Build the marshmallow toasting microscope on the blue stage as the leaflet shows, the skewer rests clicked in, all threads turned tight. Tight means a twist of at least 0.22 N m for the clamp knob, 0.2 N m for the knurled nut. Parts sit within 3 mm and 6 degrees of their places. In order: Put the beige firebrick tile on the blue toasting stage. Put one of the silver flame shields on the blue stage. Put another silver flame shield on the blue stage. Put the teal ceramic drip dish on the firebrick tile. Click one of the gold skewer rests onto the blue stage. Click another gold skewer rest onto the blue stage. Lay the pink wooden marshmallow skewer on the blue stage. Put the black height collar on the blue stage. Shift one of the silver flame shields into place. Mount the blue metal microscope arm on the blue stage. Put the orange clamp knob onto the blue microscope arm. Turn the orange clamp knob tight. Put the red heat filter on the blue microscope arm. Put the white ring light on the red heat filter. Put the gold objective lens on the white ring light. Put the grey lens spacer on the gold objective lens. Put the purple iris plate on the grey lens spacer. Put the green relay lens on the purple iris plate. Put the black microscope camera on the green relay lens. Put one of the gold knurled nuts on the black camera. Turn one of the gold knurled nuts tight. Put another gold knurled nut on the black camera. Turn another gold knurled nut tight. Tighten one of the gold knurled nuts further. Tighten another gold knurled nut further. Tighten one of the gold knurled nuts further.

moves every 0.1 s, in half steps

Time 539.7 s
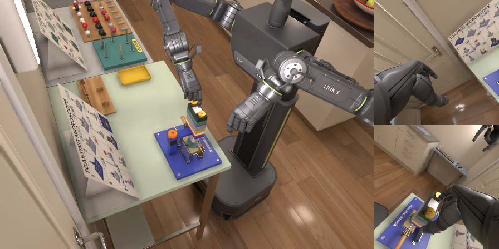C549 R520693446512599507544501410040t512503605i513574605m505537562r492534556l482533550e487635535 L547654382500600500584500554033t513492605i512430605m505463562r491466556l482468550e637636384

R494498498519494458500t500509500i500489500
R496498500519494458500t500506500i500494500
R496498500521494459500t500506500i500495500
R496498500521494459500t500504500i500497500
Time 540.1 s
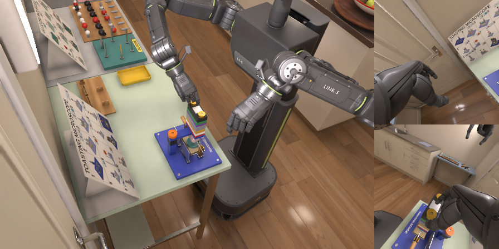C549 R520693446534592518547501412028t512511605i513566605m505537562r492534556l482533550e485644532 L547654382500600500584500554033t513492605i512430605m505463562r491466556l482467550e637636384

R494500498521496459500t500503500
R494500498521496459500t501500500e492560467
R496500500523496460500t501510499i501489499m500500499r500500499l500500499
R496502500523494460500t500502500i500499500m500500501r500500499l500500501
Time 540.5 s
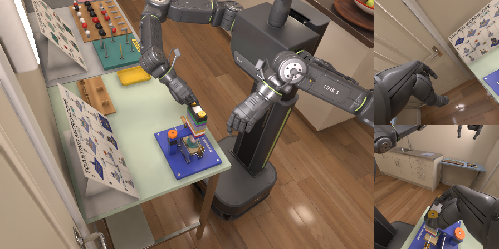C549 R520692446552580530549500413019t513516604i513560605m505536562r492534555l482533549e483652527 L547654382500600500584500554033t513492605i512430605m505463562r491466556l482468550e637636384

R497504501523494460500t500508499i500493499m500500499l500501500
R497508498521496463500t500497500i500505500m500500501r500500501l500500501
R499514502516496475500
R499518502509498486500
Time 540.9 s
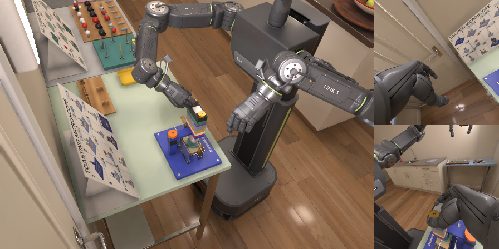C549 R519693446565565539551501414022t513515604i513563605m505536562r492534556l482533550e483659522 L547654381500600500584500554033t513492605i512430605m505463562r491466556l482468550e637636384

R501516503
hold
hold
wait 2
R502506504t500502500i500499500
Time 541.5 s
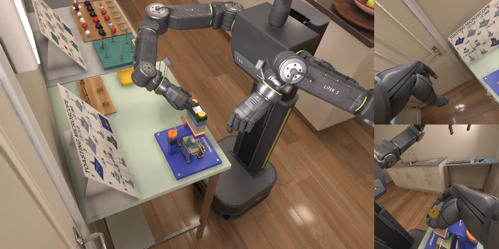C549 R520695446566564540552501414023t513514604i513564605m505536563r492534556l482533550e484661521 L547654382500600500584500554033t513492605i512430605m505463562r491466556l482467550e637636384

R502512504497500501500t500505500i500497500m500500499r500500499l500500499
R502516504t501515497i501487498m500500498r500500498l500500498
R502514504t500503500i500498500m500501500r500500499l501500500
R501510503t499496501i499503501m500500501r500500501l500500501
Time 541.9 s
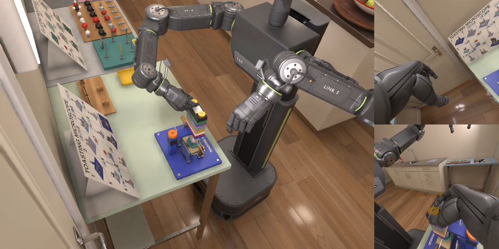C549 R520697446565565539552500414012t514523603i514557604m505537561r492534554l482533549e483663521 L547654382500600500584500554033t513492605i512430605m505463562r491466556l482468550e637636384

Rt499493501i499506501r500500501l500500501
Ri499503500
Rt500499500i500501500
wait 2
Rt500506500i500496500
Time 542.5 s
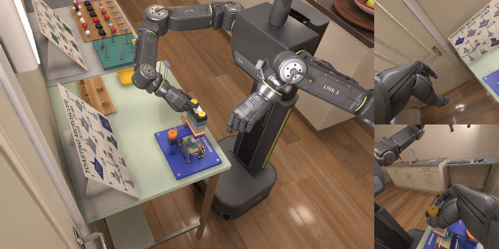C549 R520698446565565539552500414020t513516605i513562605m505536563r492534555l482533550e483663521 L547654382500600500584500554033t513492605i512430605m505463562r491466556l482467550e637636384

hold
Rt500505500i500495500
Rt500505500i500495500
Rt500502500i500495500
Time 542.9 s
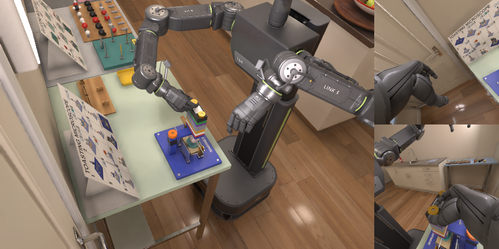C549 R520698446565565539552500414013t513522605i513558605m505536563r492534555l482533550e483663521 L547654382500600500584500554033t513492605i512430605m505463562r491466556l482467550e637636384

Rt500499500i500497500
Rt501511497i501489497m500500499r500500499l500500499
Rt502523492i503478492m500500497r500500497l501500498
R502500504t504531486i505471486
Rt502523492i503479492m500500497l501500498
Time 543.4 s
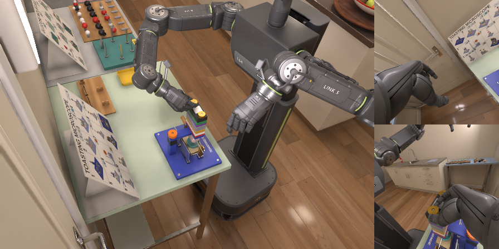C549 R520698446565565539552500414009t513524604i513555605m505537560r492534553l483533548e483663521 L547654382500600500584500554033t513492605i512430605m505463562r491466556l482468550e637636384

R501500503500508500500t501513496i501487496m500500497r500500498l501500498
R500500504500522500500i502488496r500500498
R500500507500534500500m500500497r500500498l500500498e490512550 Le497498501
R499500509500540500500t502518494i502485495r500500498l500500498e489520562 Le497498501
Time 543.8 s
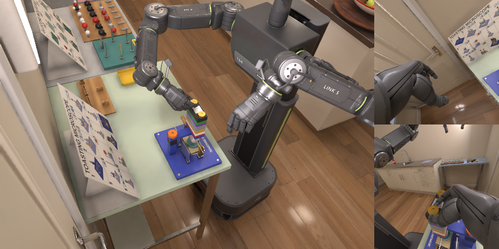C549 R520698446569565532542500409010t512523604i514556605m505537556r492533551l483533546e483663525 L547654382500600500584500554033t513492605i512430605m505463562r491466556l482468550e637636384

R499498509500542500500t502514496i501488496m500500497r500500498e492528566
R499498509500544500500t503516495i501484495r500500498l500501498e493524567
R498498506498538499500t504514496i501486495m500500498r500501498e496524554
R500500504498526499500t505516496i502483495m500501498
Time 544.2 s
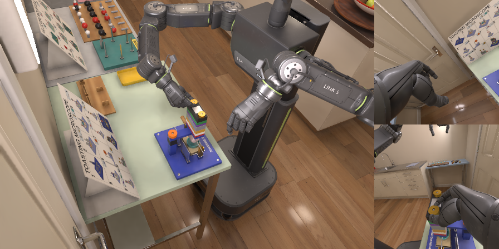C549 R520698446575565516521500402010t510524604i513557605m505537554r492534548l482534544e481667535 L547654382500600500584500554033t513492605i512430605m505463562r491466556l482467550e637636384

Rt506518494i503480493l500501499
Rt506521493i503477492r499501499
Rt506524491i503475490
Rt506527489i504472488r500501499
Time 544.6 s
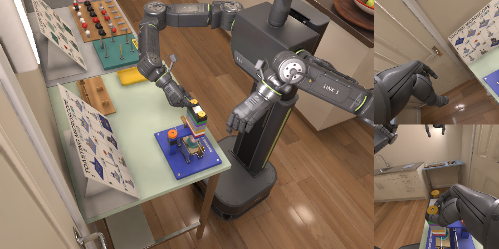C549 R519698446575564513517500402010t512524604i514555605m505538552r491535547l482535543e481668538 L547654382500600500584500554033t513492605i512430605m505463562r491466556l482467550e637636384

Rt506529488i505472487r500501499
R505498503500506500500t506531486i504470485l500501500
R506498506500518500500t506532485i505469484r500501500
R505498508500530500500
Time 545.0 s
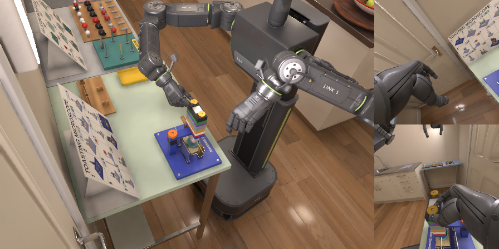C549 R519698446576564509512500401009t511525604i513555605m505538552r492536547l482535543e481668539 L547654382500600500584500554033t513492605i512430605m505463562r491466556l482468550e637636384

R505500508500538500500
R506500509500540500500
R507500507500540500500e504472543 Le494498501
R507500507500532500500
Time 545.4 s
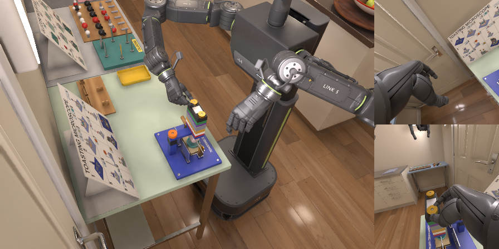C549 R519698447576565493491500400008t509526603i514555605m505538552r492536547l482536543e482665546 L546654382500600500584500554033t513492605i512430605m505463562r491466556l482467550e637636384

R507500504500522500500
Rt511530486
hold
hold
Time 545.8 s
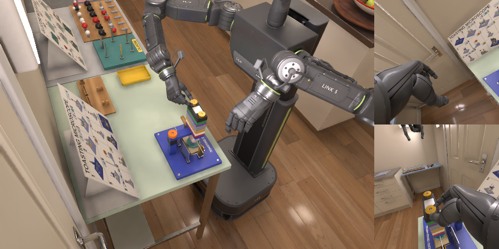C549 R518698447575564487484500401006t511527603i513554604m505538552r492536547l482536543e482662549 L546654382500600500584500554033t513492605i512430605m505463562r491466556l482467550e637636385

hold
Rt506523490i504477490
Rt502508498i501492498
R512500500500498500500t500499500i501500500
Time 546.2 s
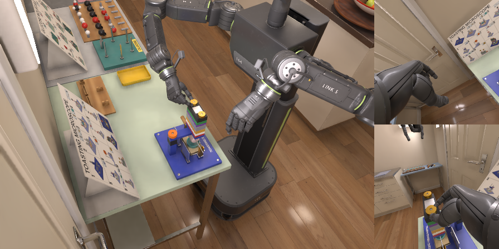C549 R518698447575564487484500401008t510526603i513555605m505538552r492536547l482536543e482662549 L546654382500600500584500554033t513492605i512430605m505463562r491466556l482467550e637636385

R512500500t501499500i501501500
Rt502499500i501501500
Rt502499500i501501500
Rt502494500i500504500m500500502r500499501l500499501
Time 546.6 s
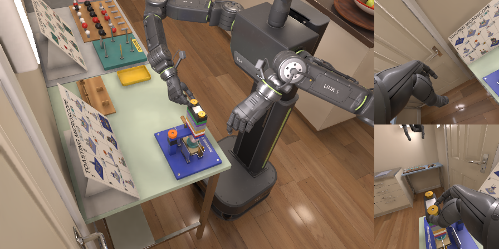C549 R520698447576564488484500401013t511522604i514558605m505538552r492536547l482535543e482662549 L547654382500600500584500554033t513492605i512430605m505463562r491466556l482468550e637636385

Rt502493500i499506500m500499505r500500503
Rt502493501m500498506r500499503l500499502
Rt501497501i500502500m500499506r500497504l501498505
R501500503500498500500m500500505r500498504
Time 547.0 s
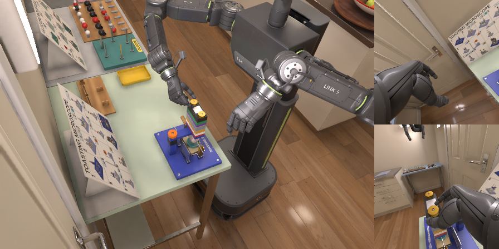C549 R520698447576564488484500401021t513515604i513563605m505536560r492533551l482533547e482662549 L547654382500600500584500554033t513492605i512430605m505463562r491466556l482467550e637636385

R500500500500484500500t500501500i500501500r500499503l500500503
R501500498500470500500i499501500l500500502
R500500496500458500500r500500502
R503500495500452500500
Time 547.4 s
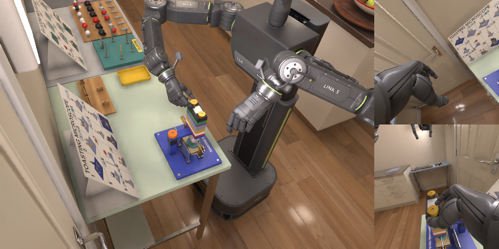C549 R519698447576565500500500400021t513516604i513563605m505536562r492533554l482533550e481665545 L547654382500600500584500554033t513492605i512430605m505463562r491466556l482467550e637636385

R503500495500450500500
R505500496500448500500i499501501e502516426
R505500496500448500500
R505500496500450500500
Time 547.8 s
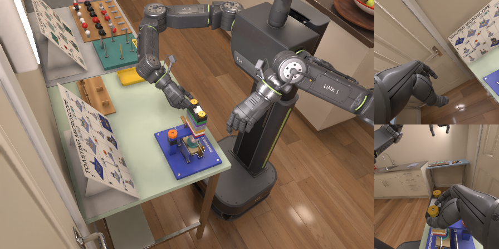C549 R519698446573565521527500404021t513516604i513563606m505536562r492533555l482533550e481668535 L547654382500600500584500554033t513492605i512430605m505463562r491466556l482468550e637636385

R504500498500464500500i499501500
Rm500500501
hold
hold
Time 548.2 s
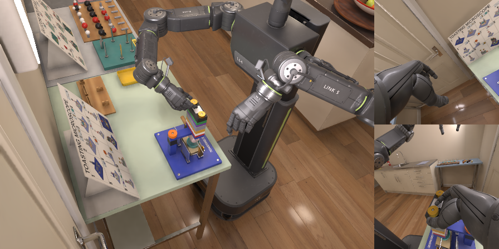C549 R519698446571564529539500408021t513516604i512563606m505536563r492533555l482533550e482669528 L547654381500600500584500554033t513492605i512430605m505463562r491466556l482468550e637636385

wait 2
R503502502t500502500i500496500
R505504503t500505500i501494500
R504504505502514501500i501494500
R502504508502530501500t500504500i500493499
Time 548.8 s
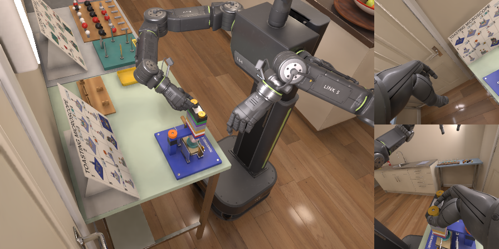C549 R520698446571564529538500407016t513520604i513560606m505536563r492533555l482533550e482670529 L547654381500600500584500554033t513492605i512430605m505463562r491466556l482468550e637636385

R501502510502542501500t500504500i500494499e493488560
R500502512500548500500t500499500i499494500e495486568
R501502510500552500500e497480569
R502502508500550500500t501509498i500492498m500500499
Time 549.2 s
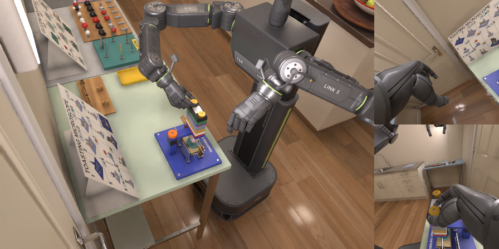C549 R520698446575565511515500401014t513520605i514556606m505536563r492533555l482533550e481667538 L547654382500600500584500554033t513492605i512430605m505463562r491466556l482468550e637636385

R502502508500536500500t502527490i503476489m500500498r500501498l500500498
R500502507t505540480i506464478m500500497r500500497
Rt506541477i506462474m500500497l501500498
R499498502500504500500i504462474m500500497r500500498l501501498
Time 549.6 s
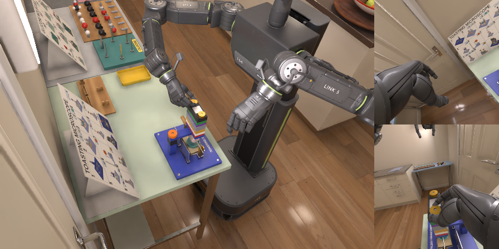C549 R521698447576564500500500400008t512525603i515554605m505536560r492533553l482533548e481666544 L547654382500600500584500554033t513492605i512430605m505463562r491466556l482467550e637636385

R496500502m500500497r500500498
Rr500500498l500500498
Rt505531486i504468483l500500499
R494500501t502511497i501488496m500500501r500500501
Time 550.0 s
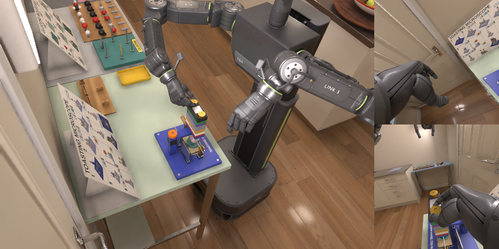C549 R521698447576564500499500400008t512525604i515554605m505536557r492533550l482534546e481666544 L547654382500600500584500554033t513492605i512430605m505463562r491466556l482467550e637636385

Rt500499500i500501500l500500501
Rt500499500
Rt500499500i500501500
Rt500499500i500501500
Rt499494500i499505500m500500501l500500501
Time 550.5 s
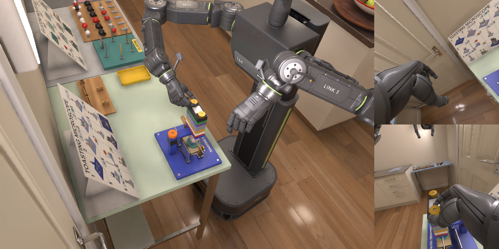C549 R520698446576564499499500400012t512522604i515557606m505536558r492533552l482533547e481666544 L547654382500600500584500554033t513492605i512430605m505463562r491466556l482467550e637636385

Rt500492500i498509500m500500503r500500502
Rt500494500i498509499m500500503l500499502
Ri497509499m500500503
R502498501i497507500r500500502l500500501
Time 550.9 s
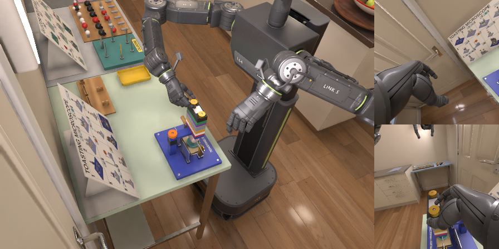C549 R520698447576564499499500400023t512515604i514564605m505536561r492533554l482533548e481665545 L547654382500600500584500554033t513492605i512430605m505463562r491466556l482468550e637636385

R502486501l500500501
R503474499500498500500
R508470484500486500500i499500500
R515474469500472500500i501496500
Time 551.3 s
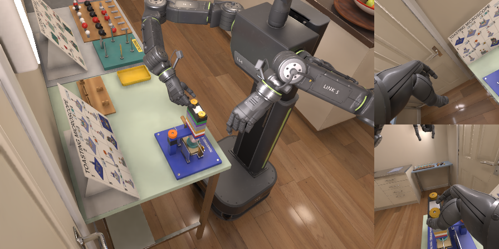C549 R520695446576565500500500400026t512514604i511569605m505536562r492533555l482533549e481664543 L547654382500600500584500554033t513492605i512430605m505463562r491466556l482467550e637636385

R522484454500460500500i501495500
R524492447500454500500i501496500
R525496445500450500500e517512379
R527500446500450500500e526508377
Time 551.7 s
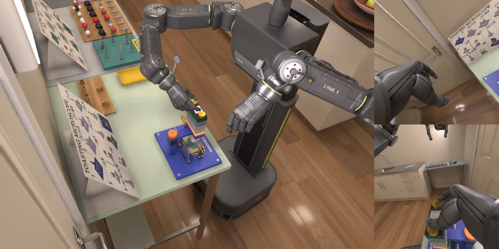C549 R523694439574564518523501403023t512514604i512564605m505536562r492533555l482533549e482666527 L547654381500600500584500554033t513492605i512430605m505463562r491466556l482468550e637636385

R525506452498456499500
R522512462498464499500
R515512476
R508506491500488500500
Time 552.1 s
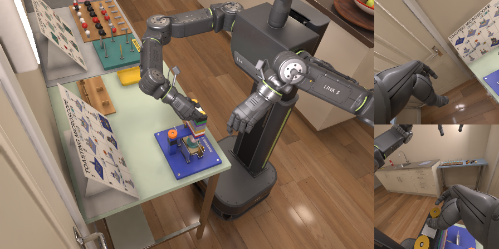C549 R527695432569564534544500410023t512514604i512564605m505536562r492533555l482533549e486668512 L547654381500600500584500554033t513492605i512430605m505463562r491466556l482468550e637636385

R503502499
hold
hold
hold
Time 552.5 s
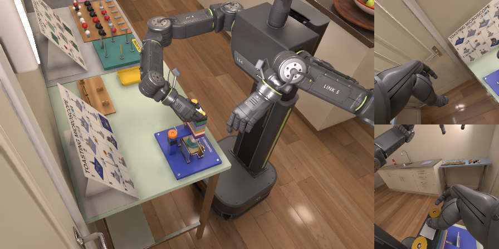C549 R527695431568564535546500411023t512514604i512564605m505536562r492533555l482533549e487668510 L547654382500600500584500554033t513492605i512430605m505463562r491466556l482468550e637636385

R499506502t500502500i500498500
R499510502497502501500t501504500i501495500
R499514502t502515498i502485497m500500498r500501498l501500499
R501514503t500503500i500497500m500501500r500501500l501500501
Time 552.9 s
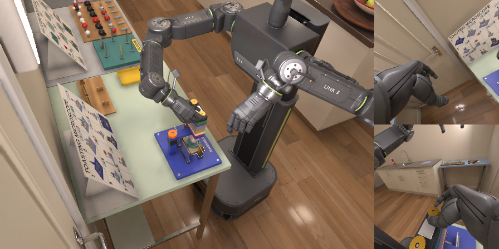C549 R527697431568564534545500411012t513521604i514556604m505536561r492534554l482533549e487669511 L547654381500600500584500554033t513492605i512430605m505463562r491466556l482468550e637636385

Rt500497501i499505501m500500501r500500501l500500501
Rt499494501i499507501
hold
Ri500501500
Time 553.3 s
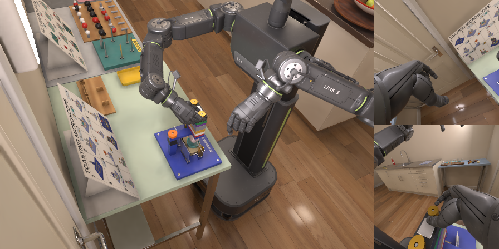C549 R527698431568565534545500411020t514517604i513562605m505536563r492534556l482533550e487670511 L547654381500600500584500554033t513492605i512430605m505463562r491466556l482468550e637636385

R500500504t498497500
Rt498497500
Rt498502500i500497500
Rt499504500i500495500
Ri500495500
Rt499505500i500495500
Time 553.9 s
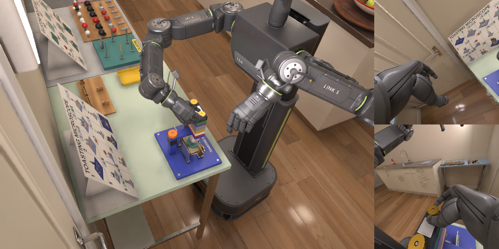C549 R526698431568565534545500411015t514520605i513558605m505536563r492534556l482533550e487670511 L547654382500600500584500554033t513492605i512430605m505463562r491466556l482467550e637636385

Rt498504500i500495500
Rt498504500i500499500
Rt499506498i501493498
Rt500519494i503481493m500500498r500500498l500501498
Rt501530488i505470487m500500497l501500498
Rt500521493i503478492r500500497l501500498
R501500503500502500500t500515496i502485495m500500497l501500498
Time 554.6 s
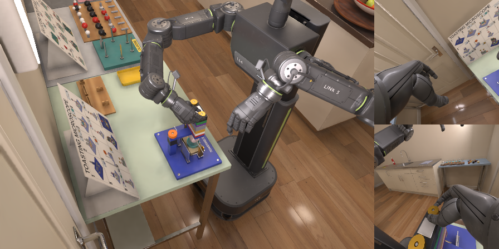C549 R527698431568565534545500411010t514523604i512555605m506536560r492534553l483533548e487670511 L547654381500600500584500554033t513492605i512430605m505463562r491466556l482468550e637636385

R500500504500516500500t500517495i503483494m500500497r500500498
R498500506500530500500t501520493i504480493r500500498l500500498
R499500509500542500500t501524491i504477491m500500497r500500498l500500498
R501500510500548500500t502527489i504474488r500500498e479484572
